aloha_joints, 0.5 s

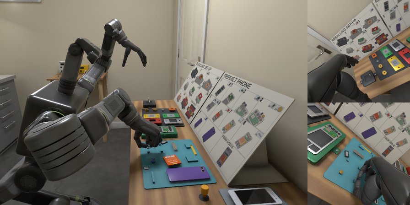R joints 149 60 -107 140 -103 80 -98, 451 -192 23, 0 0 -100, 100 -1 0, 1, tips 18 34 106, 19 57 107, 7 44 64, -10 42 58, -21 41 52. L joints 160 62 -76 107 103 -111 48, 419 290 271, 0 0 -100, -100 0 0, 96, tips 15 12 123, 21 -106 124, 4 -106 125, -13 -107 122, -28 -104 102. Torso joints 74. Base. Camera 387 -841 419, 12 94 -31, 99 -13 0
[2.795, 1.074, -1.334, 1.862, 1.803, -1.943, 0.843, 1.00, 0.015, 0.012, 0.123, 0.021, -0.106, 0.124, 0.004, -0.106, 0.125, -0.013, -0.107, 0.122, -0.028, -0.104, 0.102, 2.601, 1.043, -1.868, 2.450, -1.789, 1.390, -1.711, 0.01, 0.018, 0.034, 0.106, 0.019, 0.057, 0.107, 0.007, 0.044, 0.064, -0.010, 0.042, 0.058, -0.021, 0.041, 0.052, 0.074, 0.000, 0.000, 0.000]

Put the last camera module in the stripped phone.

[2.794, 1.074, -1.334, 1.862, 1.803, -1.942, 0.844, 1.00, 0.015, 0.012, 0.123, 0.021, -0.106, 0.124, 0.004, -0.106, 0.125, -0.013, -0.107, 0.122, -0.028, -0.104, 0.102, 2.593, 0.637, -1.859, 2.209, -1.818, 1.444, -1.546, 0.00, 0.018, 0.038, 0.104, 0.019, 0.054, 0.106, 0.007, 0.044, 0.064, -0.010, 0.042, 0.057, -0.021, 0.041, 0.052, 0.074, 0.000, 0.000, 0.000]
